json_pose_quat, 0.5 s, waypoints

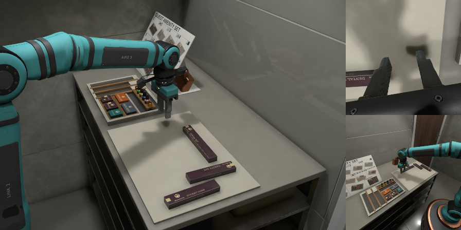R 611 309 84, 0 1 -100, -25 97 1, 39. Camera 311 -718 744, 26 81 -53, 95 -31 1
{"arm": {"position": [0.611, 0.309, 0.084], "rotation": [0.002, 0.128, -0.992, -0.003], "gripper": 0.039}}

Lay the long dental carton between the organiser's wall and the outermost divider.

{"arm": {"position": [0.672, 0.215, 0.079], "rotation": [0.001, 0.587, -0.810, -0.001]}}
